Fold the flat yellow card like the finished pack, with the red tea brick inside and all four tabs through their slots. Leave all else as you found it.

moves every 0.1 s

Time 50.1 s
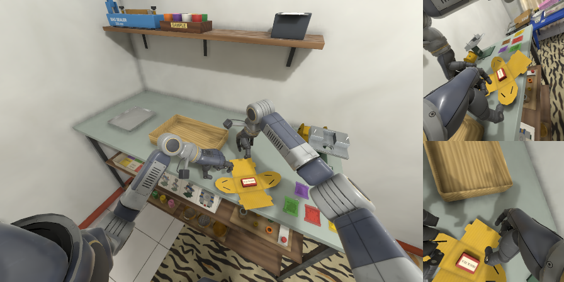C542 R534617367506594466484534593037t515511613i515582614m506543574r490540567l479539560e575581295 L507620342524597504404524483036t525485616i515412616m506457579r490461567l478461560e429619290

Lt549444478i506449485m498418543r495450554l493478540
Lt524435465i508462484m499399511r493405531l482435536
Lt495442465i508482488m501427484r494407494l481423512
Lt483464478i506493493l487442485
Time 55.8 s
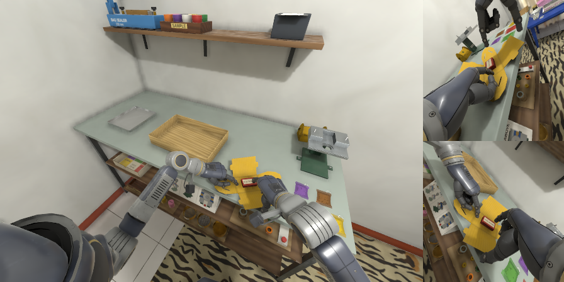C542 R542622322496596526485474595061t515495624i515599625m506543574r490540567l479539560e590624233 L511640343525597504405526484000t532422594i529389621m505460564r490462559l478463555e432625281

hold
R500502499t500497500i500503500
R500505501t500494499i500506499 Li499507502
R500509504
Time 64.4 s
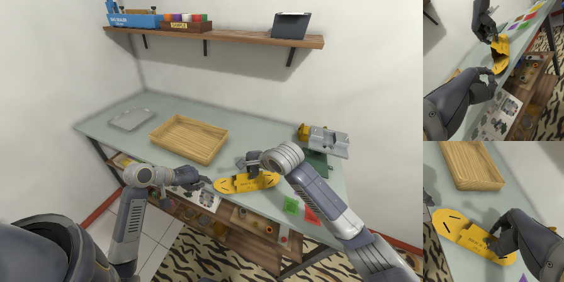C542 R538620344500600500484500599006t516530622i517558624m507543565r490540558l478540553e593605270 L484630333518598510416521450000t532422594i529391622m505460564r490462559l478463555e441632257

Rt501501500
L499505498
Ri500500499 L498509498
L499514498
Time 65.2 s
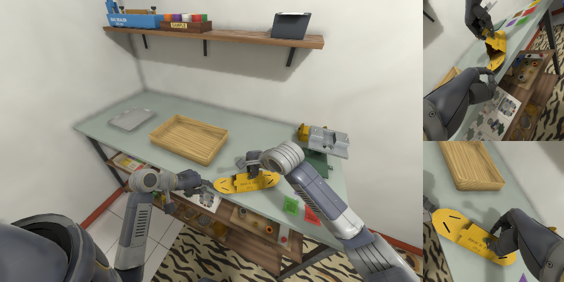C542 R538619344500600500484500599006t516530623i516559623m507543565r490540558l478540553e593605271 L486636333518598510416521449000t532422594i529391622m505460564r490462559l478463555e447633252

L512487501
Rt500500501 L513481502
L514480502
Rt499500500 L518481501e476492528
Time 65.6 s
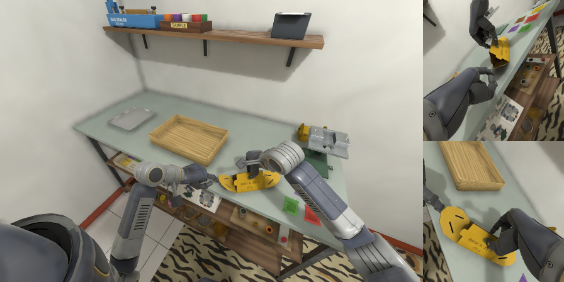C542 R538619344500600500484500599007t516530623i516559623m507543565r490540558l478540553e593605271 L492628334518598510416520449000t532422594i528391622m505460564r490462559l478463555e439632260

Ri500499500 L521484502
L523488503
L524492503
L522495502i501499500
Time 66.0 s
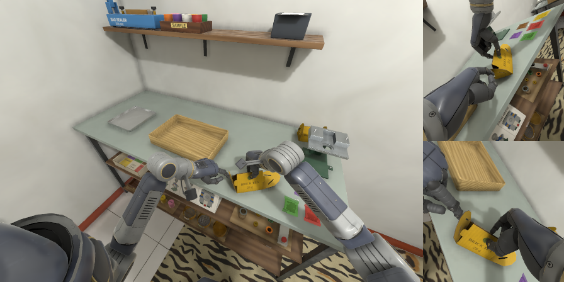C542 R538620344500600500484500599007t515530623i516559624m507543565r490540558l478540553e593605270 L502623335518598510416520449000t532422594i528391622m505460564r490462559l478463555e433628272

L518497501
L512499501
Rt501500499 L507500501
L503501500i500499499
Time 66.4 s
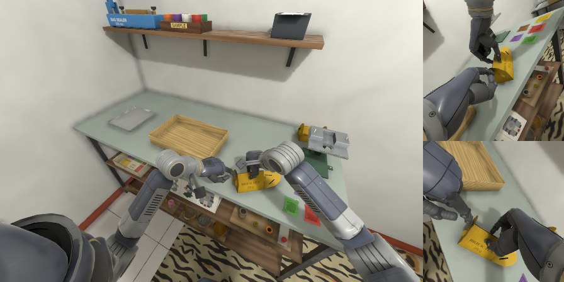C542 R538620344500600500484500599007t516530622i516559624m507543565r490540558l478540553e593605270 L507622336518598510416520449000t532422594i529390622m505460564r490462559l478463555e433627277

L501501499
Ri501499500
Ri501500500
R500500499t500495501i500507501m500500502r500500502l501500502 Li499499500
R502500499500500501500t499494502i499510501r500500503l501499502
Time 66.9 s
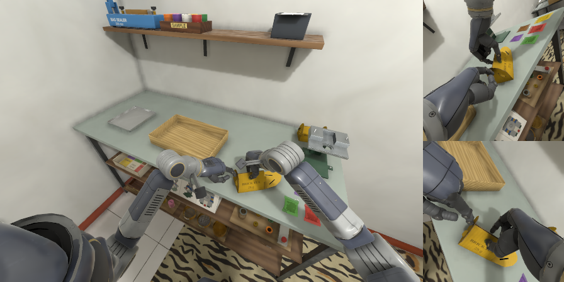C542 R538619344500600500484500599011t516527623i517563624m507543566r490540560l479540554e593605270 L507622336518598510416521449000t532422594i529389621m505460564r490462559l478463555e433627277

R508499500500500502500i499509501m500498504r500499503l501498503 Li500501500
R521497502499500505500i499505501m499500506r500500502l500499503 Li500501500
R534496504499500508500t499499501i499503501m499501506r500500502l500500502
R545499504499500510500r500500502l500500502e516502479
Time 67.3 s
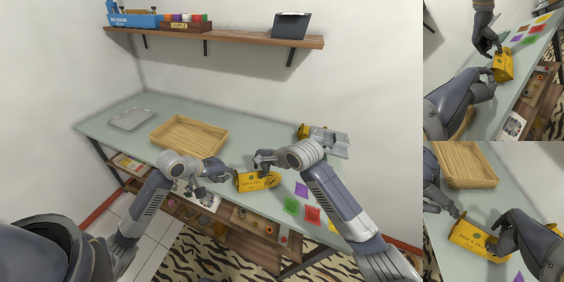C542 R549618346491600499484500599019t515523624i515571626m506543573r491539563l479538557e596606266 L507622336518598510416521449000t532422594i528390621m505460564r490462559l478463555e433627277

R551504502498500512500r500500502e516503476
R553508498498501512500
R551511494498501512500r500500502l500501501
R546514492499500511500r499501501
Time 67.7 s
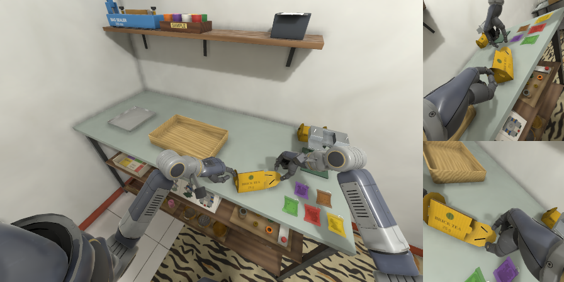C542 R570622345473596496485500599020t515523625i515571626m506543574r491539565l479539559e601609255 L507622336518598510416521449000t532422594i528390621m505460564r490462559l478463555e433627277

R537517493499500509500r499501501l500501501
R521520495499500505500
R507520497499500502500
R497518498
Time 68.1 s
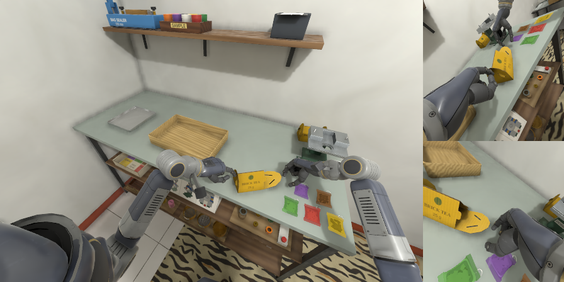C542 R578629343466594495485500599020t515523625i515571626m506543574r490540566l478539559e600613249 L507622336518598510416521449000t532422594i528390621m505460564r490462559l478463555e433627277

R494513498500500500500
R492504497
R491494498e503497501
R489486498e506494504
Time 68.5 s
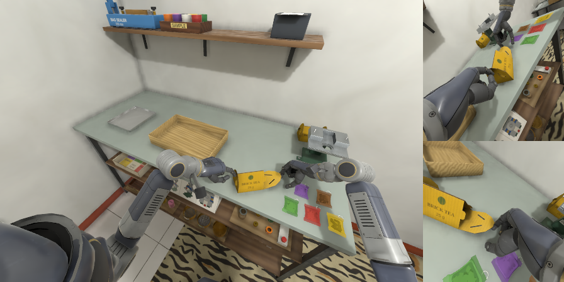C542 R575630342466594495485500599020t515523625i515571626m506543574r490540566l478539559e599614248 L507622336518598510416521449000t532422594i528390621m505460564r490462559l478463555e433627277

R488481497
R484480497
R480481497
R477485496
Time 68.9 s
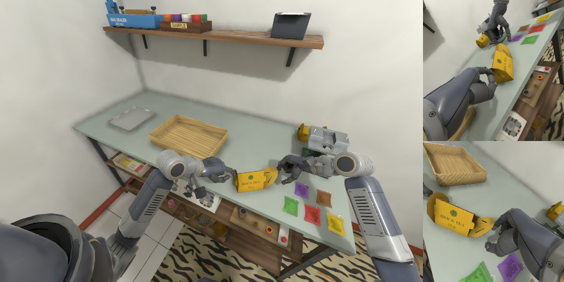C542 R568621341466594495485500599020t515523625i515571626m506543574r490540566l478539559e600612251 L507622336518598510416521449000t532422594i528391621m505460564r490462559l478463555e433627277

R475488495 Li501499500
R474492495
R476495495
R480497496
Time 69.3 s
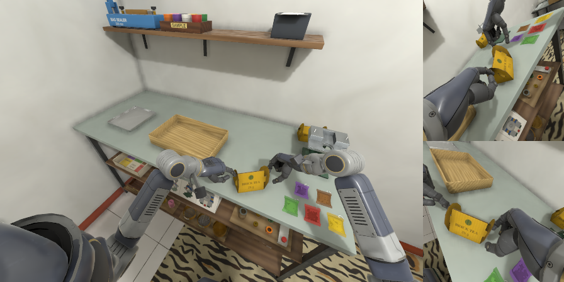C542 R557618340466594495485500599020t515523625i515571626m506543574r490540566l478539559e599612253 L507622336518598510416521449000t532422594i529390621m505460564r490462559l478463555e433627277

R485499497
R493500499
R501500500
R505500500
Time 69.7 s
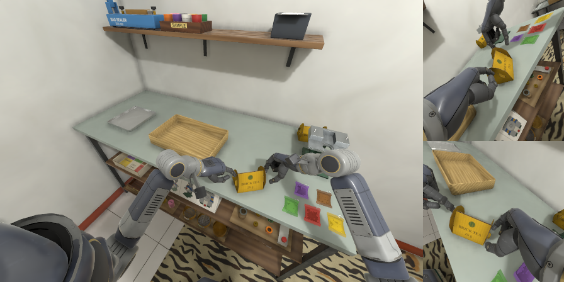C542 R555617339466594495485500599020t515523625i515571626m506543574r490540566l478539559e598612254 L507622336518598510416521449000t532422594i529390621m505460564r490462559l478463555e433627277

R506501500
hold
R501500499
hold
hold
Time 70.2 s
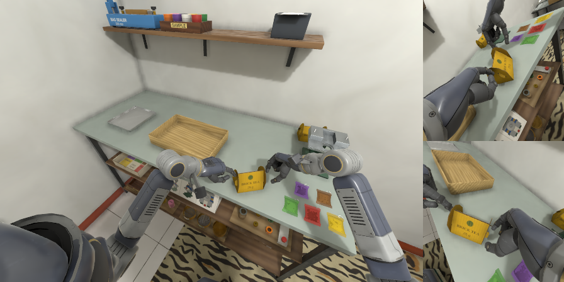C542 R556617340466594495485500599020t515523625i515571626m506543574r490540566l478539559e598612254 L507622336518598510416521449000t532422594i529390621m505460564r490462559l478463555e433627277

hold
hold
R499501499
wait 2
R500500500 L499500499
R503498500t500492500i500508500 L496498498
R507495500t500483500i500516500e507493502 L492495497
R513489497t500477500i500523500e510490501 L487489494
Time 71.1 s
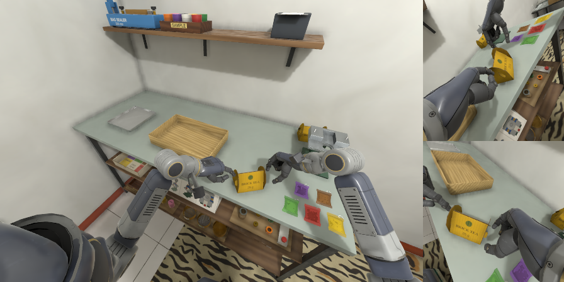C542 R558616340466594495485500599031t515515625i515579626m506544574r490540566l478539559e599611254 L506621335518598510416521449000t532422594i529390621m505460564r490462559l478463555e433627277

R519482494t500482499 L483482489
R523475489 L480476482
R526472485 L479473477
R526472483 L480472475e486491512
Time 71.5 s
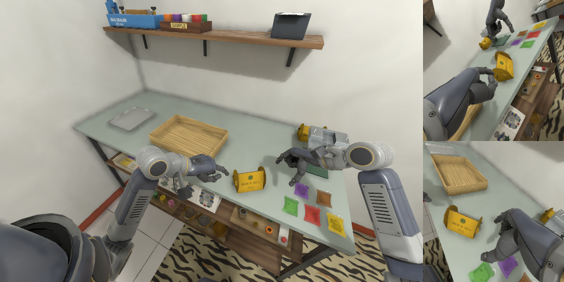C542 R568606336466594495485500599057t515498624i515596626m506544574r490540566l478539559e604607253 L498611329518598511417521449000t532422594i529390621m505460564r490462559l478463555e430626277

R524473484 L482474476e484489515
R518479487 L486481482
R512487491 L490488488
R506495496 L495494494
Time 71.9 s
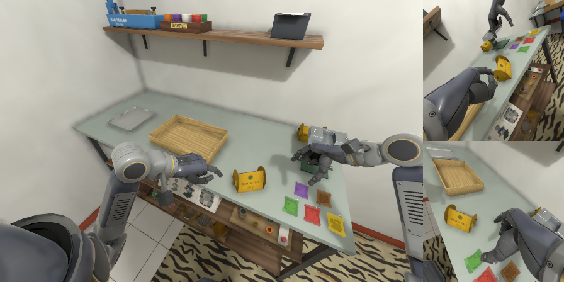C542 R576597331466594495485500599057t515498624i515596626m506544574r490540566l478539559e609603252 L491602321518598511416521449000t532422594i529390621m505460564r490462559l478463555e425622281

R502499498
hold
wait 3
L499501499
L498501499
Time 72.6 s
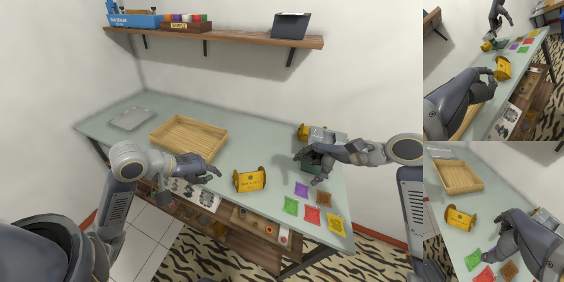C542 R576596330466594495485500599057t515498624i515596626m506544574r490540566l478539559e609602252 L491601321518598510416521449000t532422594i529390621m505460564r490462559l478463555e425622282

hold
hold
hold
hold
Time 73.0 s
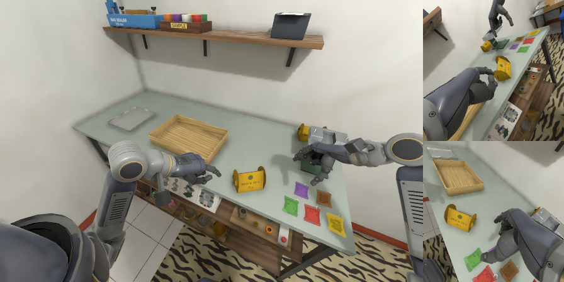C542 R576596330466594495485500599057t515498624i515596626m506544574r490540566l478539559e609602252 L491601321518598510416521449000t532422594i529390621m505460564r490462559l478463555e425622282

hold
hold
hold
hold
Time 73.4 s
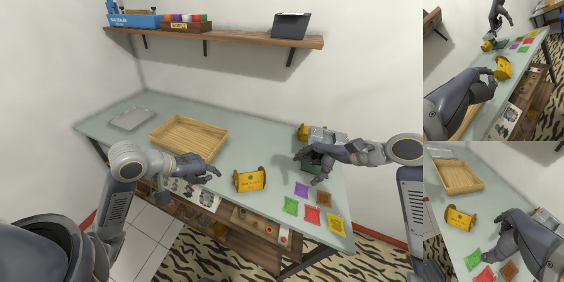C542 R576596330466594495485500599057t515498624i515596626m506544574r490540566l478539559e609602252 L491601321518598510416521449000t532422594i529390621m505460564r490462559l478463555e425622282

done
